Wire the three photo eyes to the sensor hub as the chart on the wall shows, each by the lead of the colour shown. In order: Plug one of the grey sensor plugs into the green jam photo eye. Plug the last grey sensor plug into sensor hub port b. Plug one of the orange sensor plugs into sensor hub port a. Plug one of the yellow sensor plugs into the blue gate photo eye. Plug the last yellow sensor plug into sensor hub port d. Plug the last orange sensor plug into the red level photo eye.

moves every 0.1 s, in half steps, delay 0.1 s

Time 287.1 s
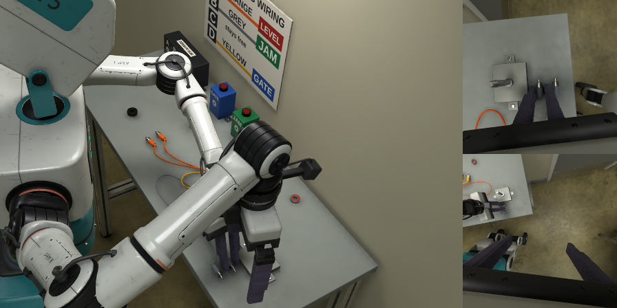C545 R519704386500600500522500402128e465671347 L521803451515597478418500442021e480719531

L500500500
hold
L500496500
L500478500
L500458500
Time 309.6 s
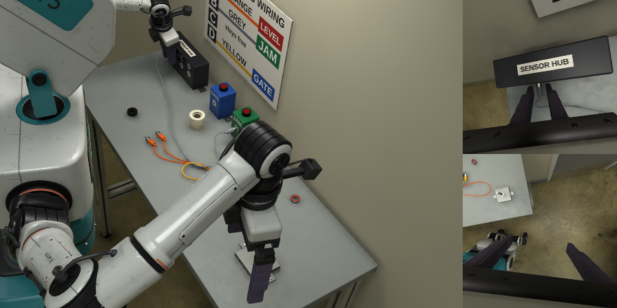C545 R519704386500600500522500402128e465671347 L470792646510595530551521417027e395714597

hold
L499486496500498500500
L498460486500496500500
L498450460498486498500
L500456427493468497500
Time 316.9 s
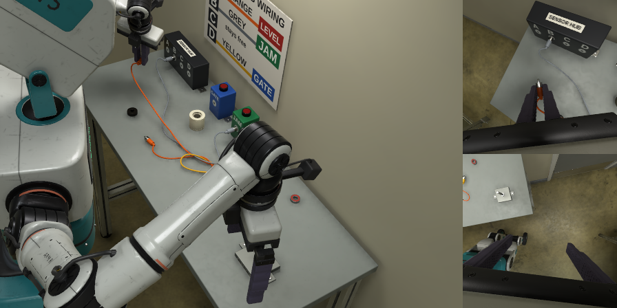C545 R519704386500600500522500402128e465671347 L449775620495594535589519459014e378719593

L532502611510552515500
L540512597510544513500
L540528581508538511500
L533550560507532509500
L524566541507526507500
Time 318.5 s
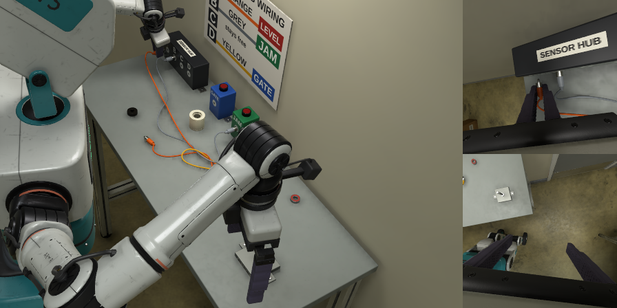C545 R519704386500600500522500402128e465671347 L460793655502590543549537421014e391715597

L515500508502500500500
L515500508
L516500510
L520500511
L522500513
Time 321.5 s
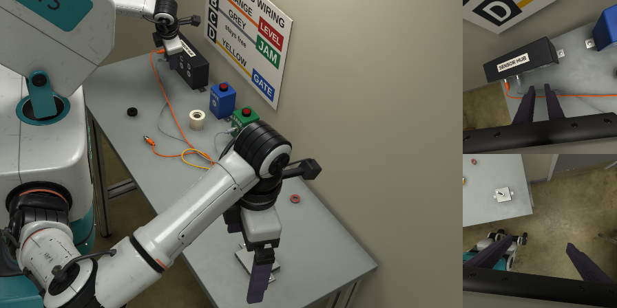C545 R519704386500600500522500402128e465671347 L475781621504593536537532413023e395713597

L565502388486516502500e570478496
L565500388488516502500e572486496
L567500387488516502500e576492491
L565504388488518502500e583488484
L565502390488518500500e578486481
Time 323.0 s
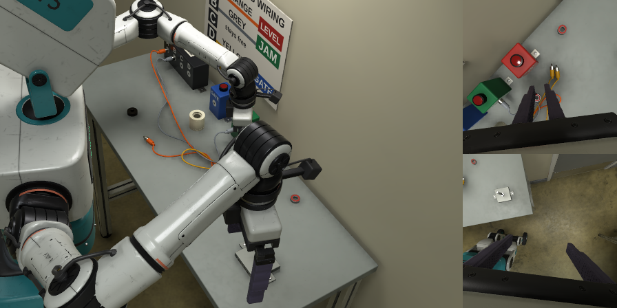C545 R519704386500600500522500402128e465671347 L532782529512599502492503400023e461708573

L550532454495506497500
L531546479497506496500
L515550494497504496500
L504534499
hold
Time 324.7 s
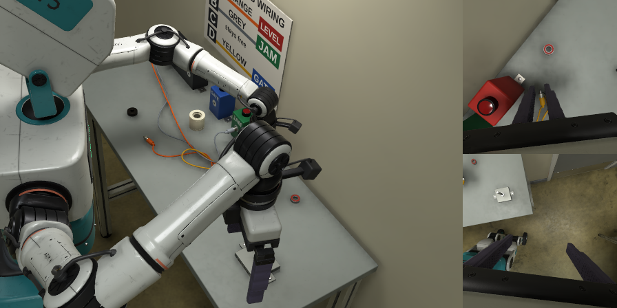C545 R519704386500600500522500402128e464671347 L546798520513599498484500401023e471717558

L490532501
L478510503
L473500506
L471500506500502500500
L471500506
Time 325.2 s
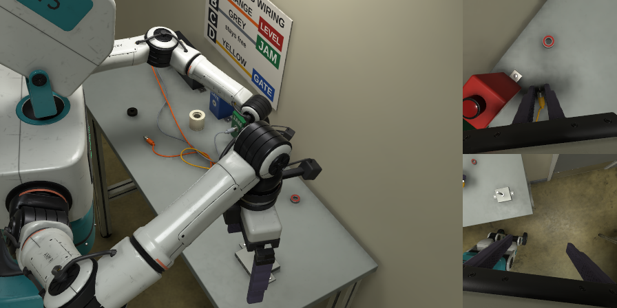C545 R519704386500600500522500402128e465671347 L542803520514599498483500401023e470720560

L473500506
L484500502
L494500501
hold
hold
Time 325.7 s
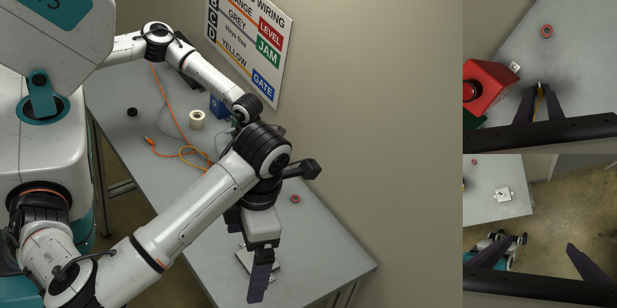C545 R519704386500600500522500402128e465671347 L537803521514599498483500401022e467720564

L500500500500500500477
hold
hold
hold
hold
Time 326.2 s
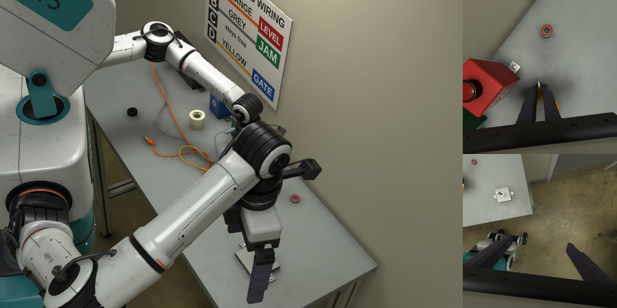C545 R519704386500600500522500402128e465671347 L537803521514599498483500401014e467720564

hold
L500496500
L500478500
L500458500
L502450500
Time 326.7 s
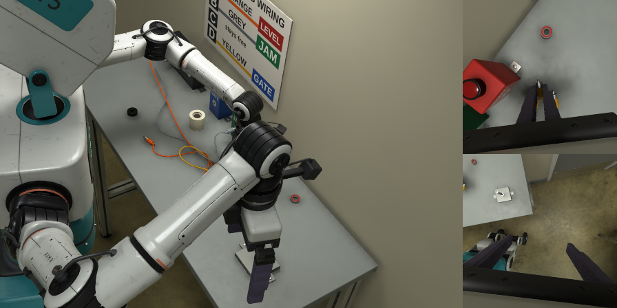C545 R519704386500600500522500402128e465671347 L537800521514599498483500402014e467719565

L500452500
L500470500
hold
hold
hold
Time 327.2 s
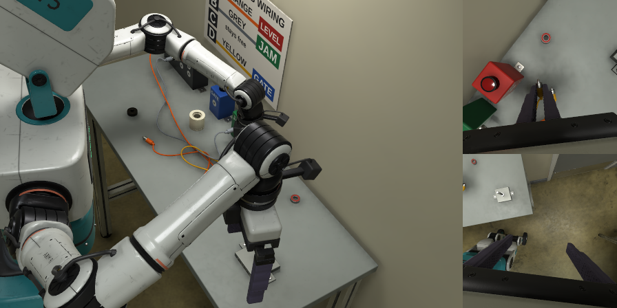C545 R519704386500600500522500402128e465671347 L537792521514599498483500401014e466714566

hold
hold
L496470501500496500500
L490438503498490500500e493462509
L476430514498488500500
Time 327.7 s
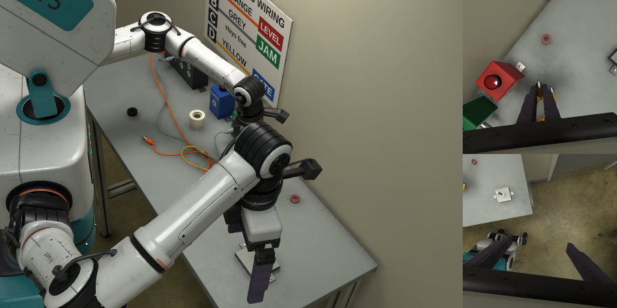C545 R520704386500600500522500402128e465671347 L537787521514599498485500401014e466713566

L455438523498486500500
L430458534496482503500
L414478545496478503500
L406492560496476503500
L403498573496474503500
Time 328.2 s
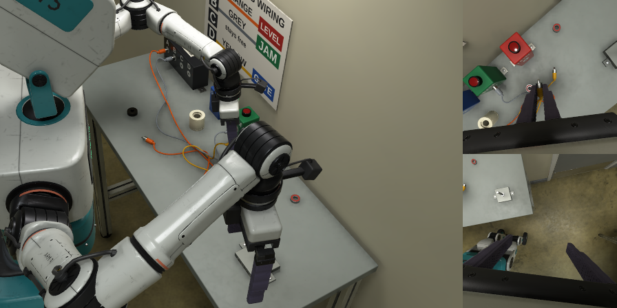C545 R519704386500600500522500402128e465671347 L519775530515599498502497400014e454705579

L409500582496472503500
L418502591496472503500
L432502601496472503500
L443502607496472503500
L461502611496472503500
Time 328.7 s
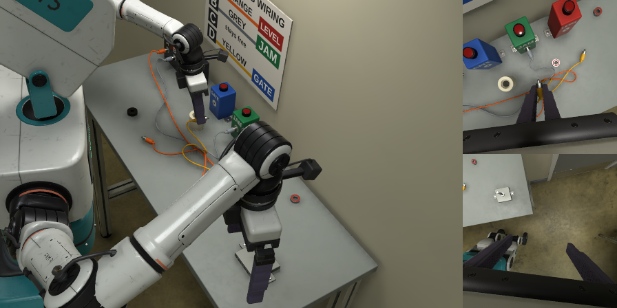C545 R519704386500600500522500402128e465671347 L497775555516599498529493404014e425708595

L484502609496474501500
L513506601498478500500e474500504
L533516588498482500500e508498499
L536540566500486500500e520502497
L527564545500488500500
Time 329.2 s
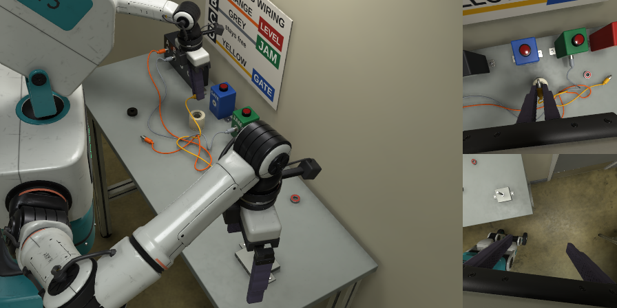C545 R519704386500600500522500402128e464671347 L497778582515599496548489413013e412710597

L518564524
L505556509
L502532500
L500510498
L500500498500498500500
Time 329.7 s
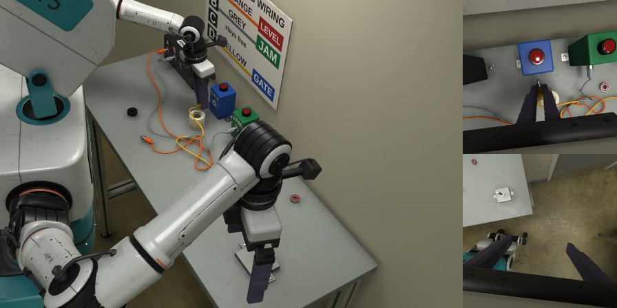C545 R519704386500600500522500402128e465671347 L500791587516599497552489415013e416713597

L500500500
hold
L502502500
L507504503
L513508508
L513508508
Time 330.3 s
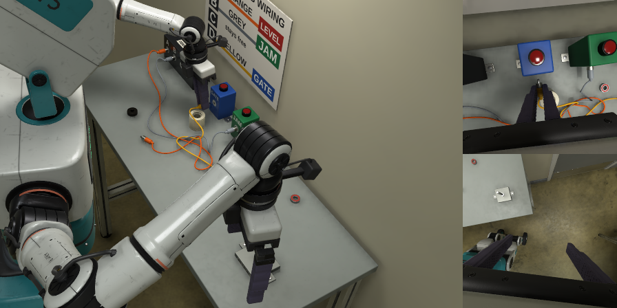C545 R519704386500600500522500402128e465671347 L501792587516599497552489415013e416713597

L511504506
L509502505
L511502506
L513500508
L518500510
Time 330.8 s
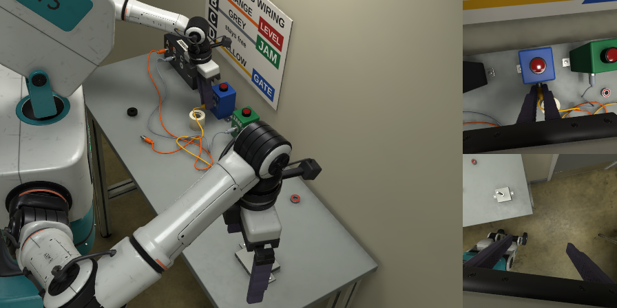C545 R519704386500600500522500402128e465671347 L503793589515599497552489415013e419713596

L520502513502500498500
L522502513
L518502512
hold
hold
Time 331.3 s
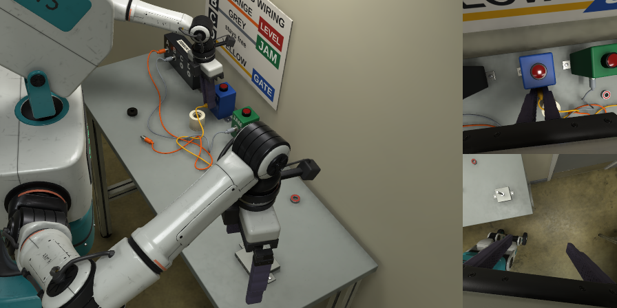C545 R519704385500600500522500402128e465671347 L505793590514599496552490415014e422714596

L507502503
L498502498
L496500499
hold
hold
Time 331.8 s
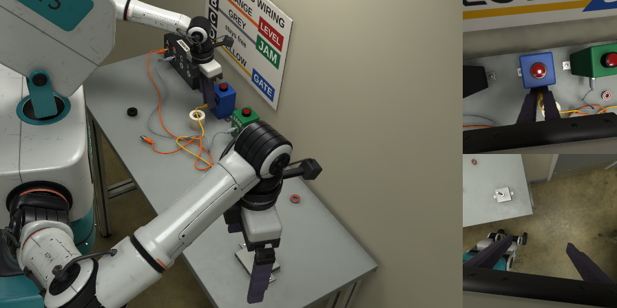C545 R520704386500600500522500402128e465671347 L505793590516599498552490415013e420714596

L498500498500500500514
hold
hold
hold
L498500498
hold
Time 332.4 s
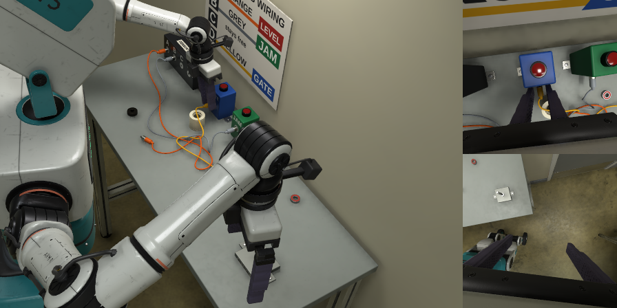C545 R519704386500600500522500402128e465671347 L505793589516599498552489415027e420714596

L500484498500502500500
L499456494
L497446478500508500500
L496454456502516500500
L500472429502526498500
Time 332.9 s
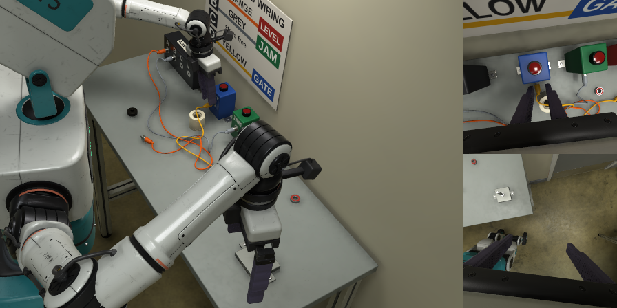C545 R519704386500600500522500402128e465671347 L504785587516599497549489414027e419712596

L506488404501536496500e518492495
L514498389503544495500e535492491
L524500383505550495500e554494484
L529500383505552493500e562492479
L532500384503554492500
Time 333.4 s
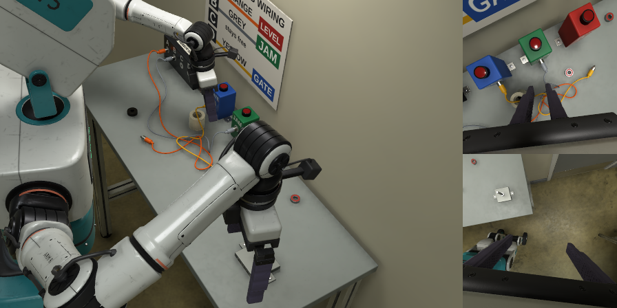C545 R519704386500600500522500402128e465671347 L507781561518598495515492401027e426710594

L532502386505554491500
L532504386505550491500
L531514392503544493500
L527528407503536493500
L521538432503526493500
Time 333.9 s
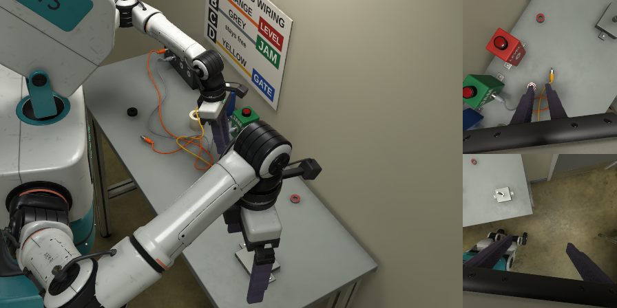C545 R519704386500600500522500402128e465671347 L517783529522597490467498406027e446710585

L509546464501514496500e525516480
L504536487500506498500e507510495
L502516498e500504500
L500504500
hold
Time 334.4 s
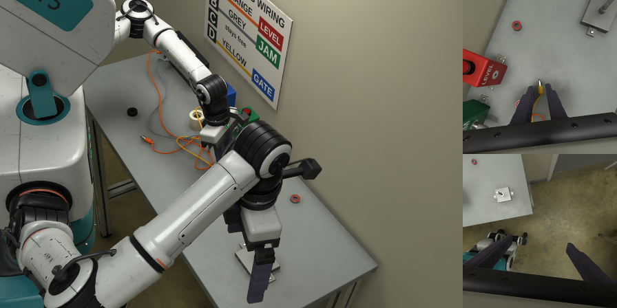C545 R519704386500600500522500402128e465671347 L520792520523597488454500411027e453713580

hold
L500526502500504500500
L500550502500506500500
L500552500
L500540500
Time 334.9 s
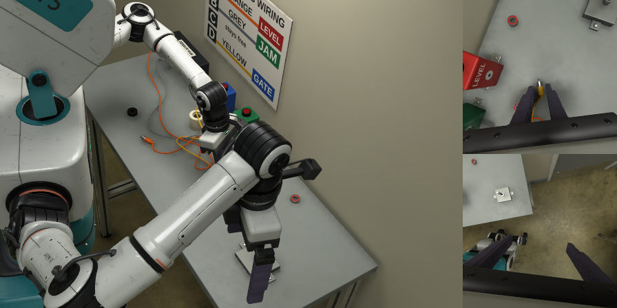C545 R519704386500600500522500402128e465671347 L520799520522597488452500412027e453716580

L498524500
hold
hold
hold
L500498500500500500472
hold
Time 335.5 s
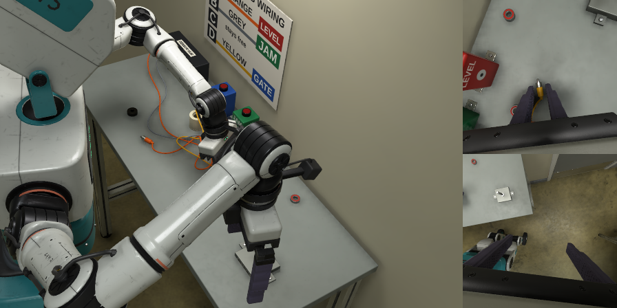C545 R519704386500600500522500402128e465671347 L520803519523597488452500412027e453718579

hold
hold
hold
hold
L500498500
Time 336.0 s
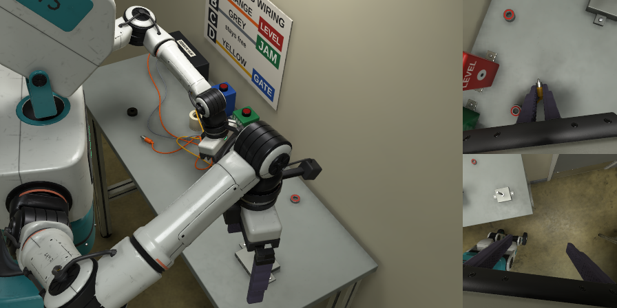C545 R519704386500600500522500402128e465671347 L520803519523597488452500412013e453718579

L500480500
L500458500
L500450500
L500452500
L500470500
